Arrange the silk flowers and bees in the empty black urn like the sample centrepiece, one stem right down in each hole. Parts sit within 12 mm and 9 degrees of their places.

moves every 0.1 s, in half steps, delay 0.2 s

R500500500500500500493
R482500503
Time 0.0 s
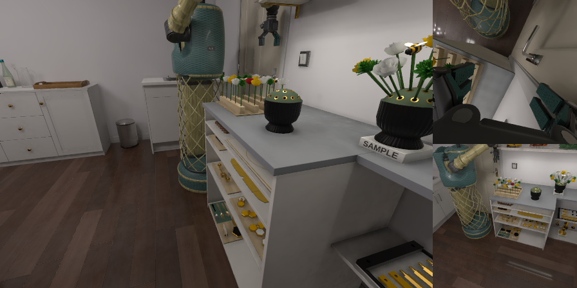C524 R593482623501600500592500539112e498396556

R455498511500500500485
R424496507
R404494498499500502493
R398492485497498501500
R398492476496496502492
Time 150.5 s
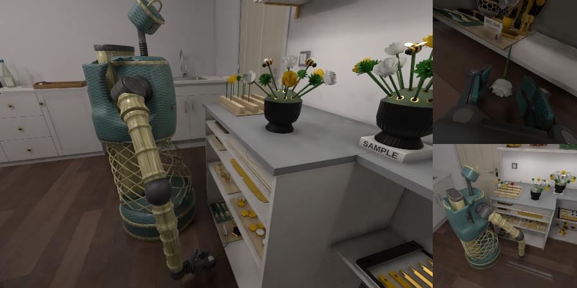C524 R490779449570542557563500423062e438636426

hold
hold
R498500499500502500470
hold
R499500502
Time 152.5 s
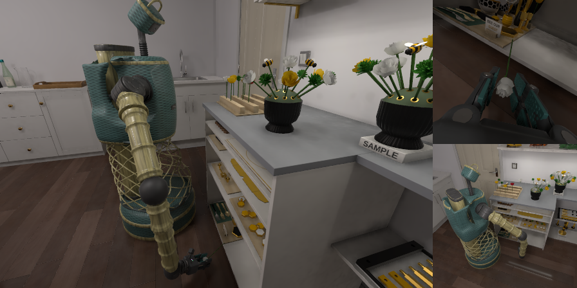C524 R481769441567553553562500422033e437615405

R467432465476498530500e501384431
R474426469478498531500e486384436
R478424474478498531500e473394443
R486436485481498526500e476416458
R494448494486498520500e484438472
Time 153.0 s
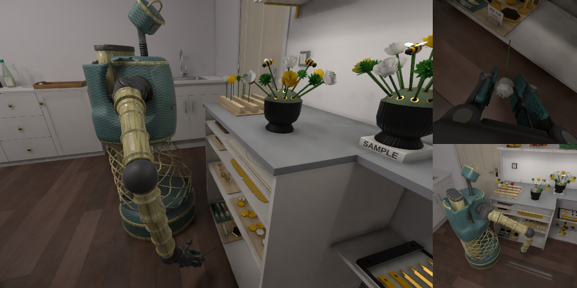C524 R473751431549578538563499422034e434585387

R498470499e494466487
R499490502e498490496
R499500502499500502500
hold
hold
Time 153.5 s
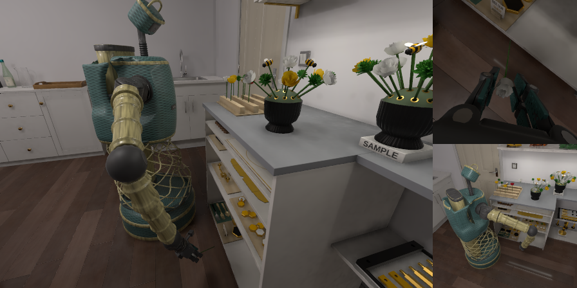C524 R471742429539586532563500422033e432576383

R500498500
R500494500
R500488500e498490499
R500482500e497482501
R500474500e499476502
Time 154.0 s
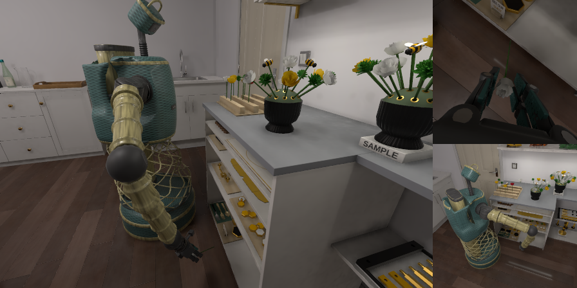C524 R471741429539587531563500422033e432575383

R500468500e502468501
R500462500e502462501
R500454500e500456500
R500448500e499450497
R499448502e498452496
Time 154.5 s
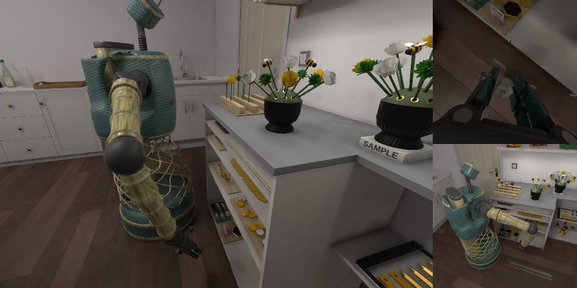C524 R471732429539587531563500422033e431565383

R499456502e497458498
R500456500e498458499
R501458498e500458500
R500458500e500458500
R502460501e502462501
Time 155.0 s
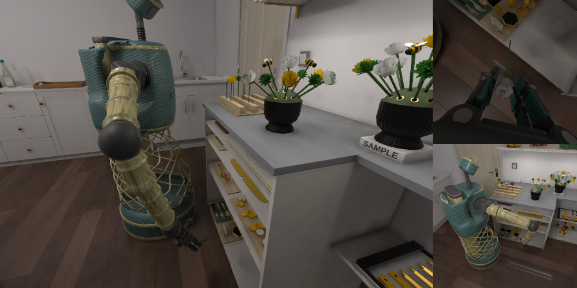C524 R471719430539587531563500422033e431553382

R500460500e500460500
R500460500e500460500
R500460500e500462500
R500462500e500462500
R500460500e500462500
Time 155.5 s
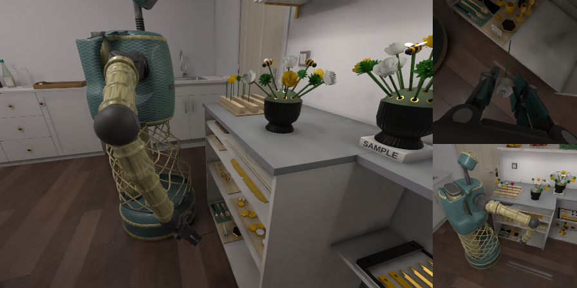C524 R471709429539587531563500422033e431544382

R499460502e500462500
R501462503e500464500
R502462501e500464500
R500464500e500464500
R500464500e500464500
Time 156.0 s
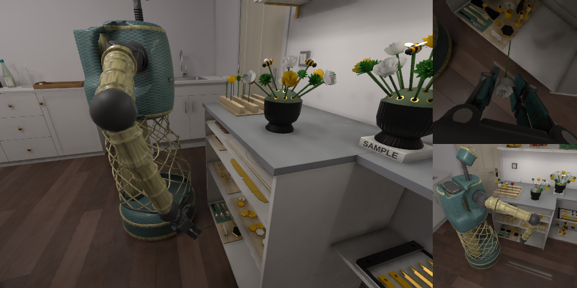C524 R471698430539587531563500422033e431532382

R500464500e500464500
R500462500e500462500
R500462500e500462500
R500462500e500462500
R500464500e500464500
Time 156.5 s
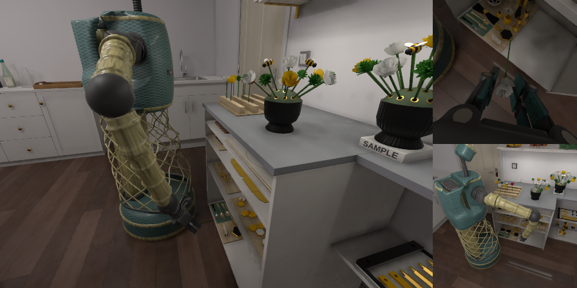C524 R471688429539587531563500422033e431521382

R499464502e500464500
R499462502e500462500
R500460500e500460500
R502460501e500462500
R502462501e500464500
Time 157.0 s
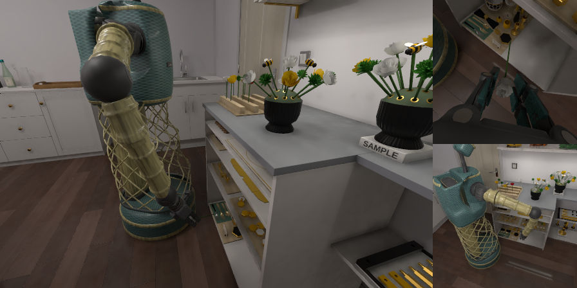C524 R471678429539587531563500422033e431511382

R500464500e500464500
R500462500e500464500
R499464502e500464500
R499464502e500464500
R500464500e500464500
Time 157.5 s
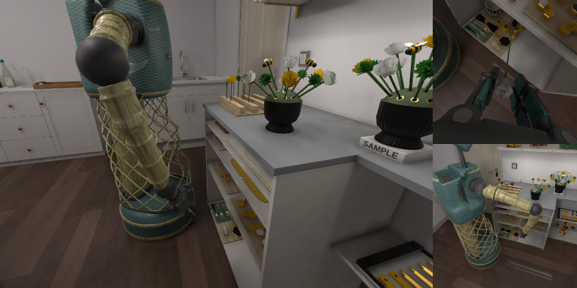C524 R471667429539587531563500422033e431501382

R500464500e500464500
R500468500e501470503
R500476500e504476505
R499484502e502484504
Re502492501
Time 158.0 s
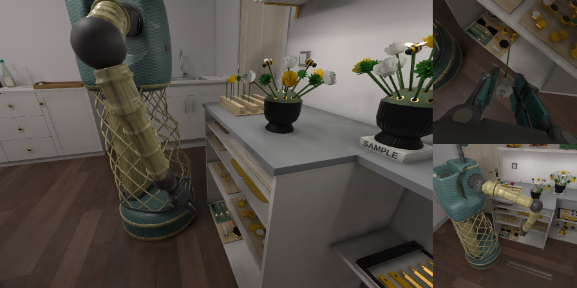C524 R471658429539587531563500422033e432492383

R500496500
hold
hold
R500494500
R505474484
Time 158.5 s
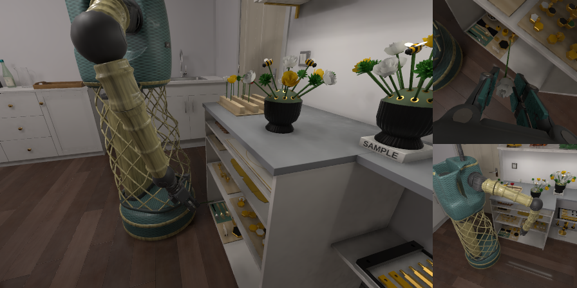C524 R471657429539587531563500422033e432491383

R510450467
R515428453
R517416450
R515418458
R512428468
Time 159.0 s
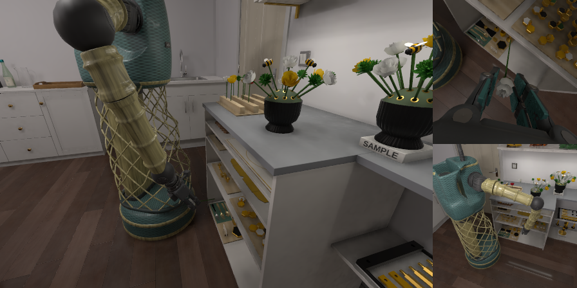C524 R474645421539587531563500422033e422478377

R513432473
R511432476
R511428481501502503500
R509426484500504504500
R510424487498508508500
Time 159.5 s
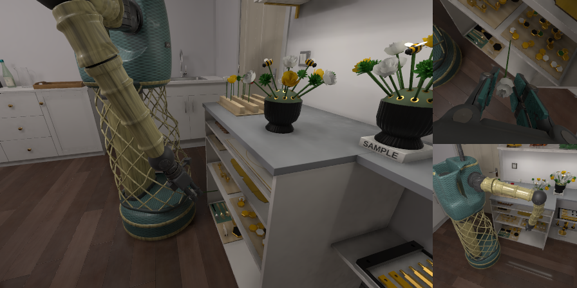C524 R477625413539587531563500422033e421459375

R508422493496514514500
R507420495495518516500
R507418500495518516500
R507416504495518516500e448448498
R509414508494520518500e445450499
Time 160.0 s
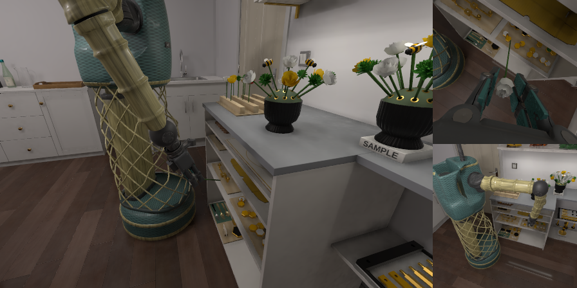C524 R479606410534590525554503416033e417443374

R509412512494520518500e471442506
R512408516493520519500e496430514
R514402520494522522500e513418521
R516394525494524522500
R516392528494524522500
